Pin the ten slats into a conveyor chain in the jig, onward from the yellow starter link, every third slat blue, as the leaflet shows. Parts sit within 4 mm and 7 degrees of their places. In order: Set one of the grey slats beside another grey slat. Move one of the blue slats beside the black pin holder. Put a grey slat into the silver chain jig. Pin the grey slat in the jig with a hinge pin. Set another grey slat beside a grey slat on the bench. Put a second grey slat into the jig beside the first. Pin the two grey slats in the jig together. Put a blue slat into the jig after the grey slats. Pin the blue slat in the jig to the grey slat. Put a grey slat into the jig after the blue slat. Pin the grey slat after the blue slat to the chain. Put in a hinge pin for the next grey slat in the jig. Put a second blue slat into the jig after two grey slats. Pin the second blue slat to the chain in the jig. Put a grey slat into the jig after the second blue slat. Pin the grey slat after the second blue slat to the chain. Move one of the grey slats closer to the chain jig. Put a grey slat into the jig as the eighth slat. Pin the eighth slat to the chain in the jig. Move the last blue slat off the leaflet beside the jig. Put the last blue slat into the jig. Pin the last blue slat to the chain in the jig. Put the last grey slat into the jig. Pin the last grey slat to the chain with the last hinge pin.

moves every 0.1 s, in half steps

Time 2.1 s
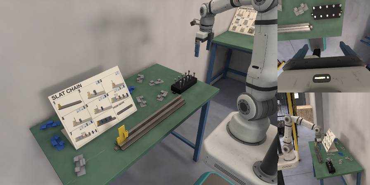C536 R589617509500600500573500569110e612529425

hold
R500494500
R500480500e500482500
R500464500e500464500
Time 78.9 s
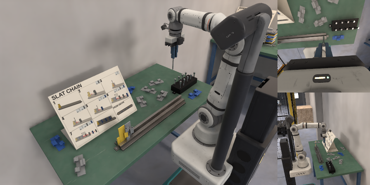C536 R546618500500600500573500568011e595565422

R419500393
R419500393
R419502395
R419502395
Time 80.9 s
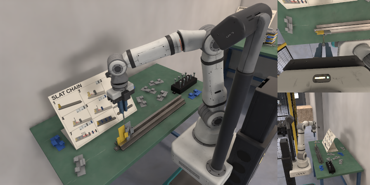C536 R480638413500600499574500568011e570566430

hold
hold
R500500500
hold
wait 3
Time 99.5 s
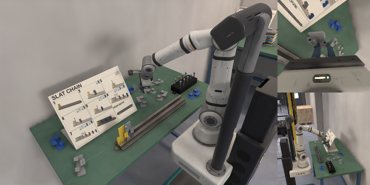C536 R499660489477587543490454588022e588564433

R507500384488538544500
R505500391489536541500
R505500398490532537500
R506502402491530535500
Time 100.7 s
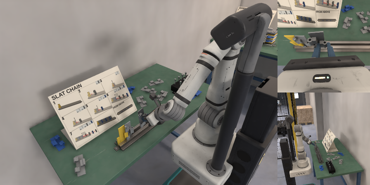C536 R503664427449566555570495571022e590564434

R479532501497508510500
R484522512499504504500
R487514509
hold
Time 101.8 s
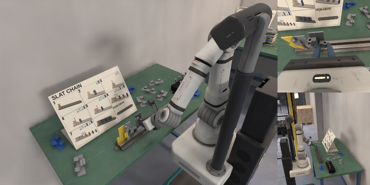C536 R499670428448564557573499568022e583564429

R493502504498500501500
R485506510
R482506514
R485506510
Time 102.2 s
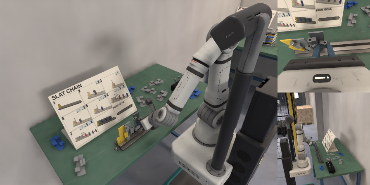C536 R497671430448565556573500568022e581564429

R490508506
R496512501
R496518501499500502500
R498522501
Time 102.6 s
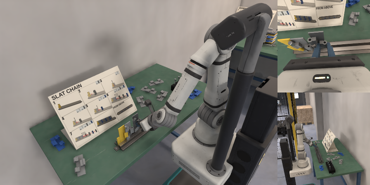C536 R495674430448565555573501568022e578565428

R498522501
R498520501
R494512498
R493506496
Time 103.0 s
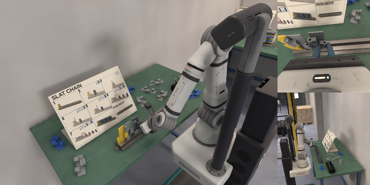C536 R495677430448565555573501568022e575565425

R488502492
R486500490
R486500490
R489500493
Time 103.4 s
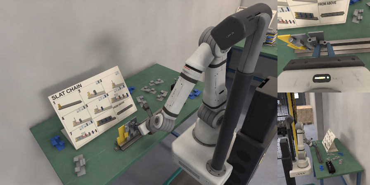C536 R493677428448565555573501568022e572566424

R493500496
hold
hold
hold
R498500499500500500510
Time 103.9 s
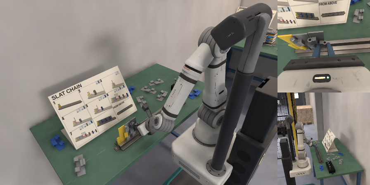C536 R492677427448565555573501568022e572566424

R498500499500500500508
hold
hold
hold
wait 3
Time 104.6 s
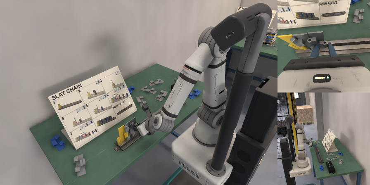C536 R492677427448565555573501568030e572566423

R511488491
R522474479
R535464476501496498500
R546460490500492492500
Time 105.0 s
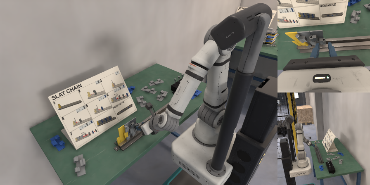C536 R498672423447565555572500570030e578565426

R564468532503494474500
R578478573507496458500
R583486593501498449500
R582490597494502445500
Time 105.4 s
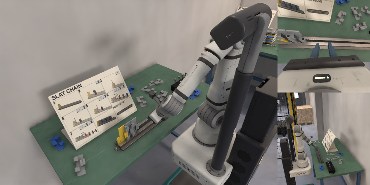C536 R514667438467577554566478572030e596565437

R579492592486504444500
R576492587478504451500
R573492582469506461500
R568492577465510468500
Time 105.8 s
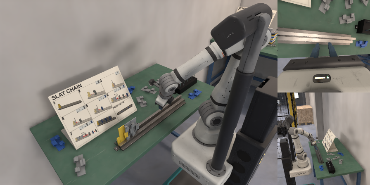C536 R529666456497592539559471575030e612567435

R560492570465512478500
R556492569466512487500
R556492569468514497500
R552492570470516504500
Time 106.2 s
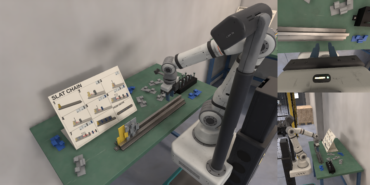C536 R541664470505599513564486575030e612568422

R553490572473518509500
R555490579478520511500
R562490591488514507500
R570490602496508501500
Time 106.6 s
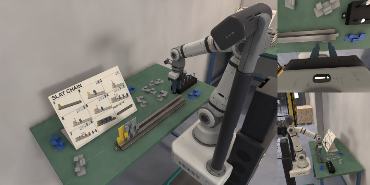C536 R553662487499600499572501569030e601566416

R575490607
R577490608502502499500
R578490608
R578490608
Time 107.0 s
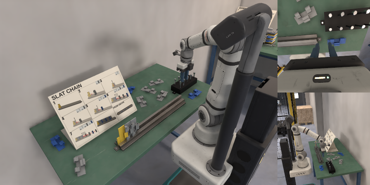C536 R568660509499600499573502568030e590564425

R576492610
R576492610
R577494608
R576498603
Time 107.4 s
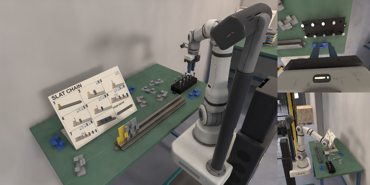C536 R583658532499600499573501568030e588565444

R567504591
R554510575
R538518552
R523524531
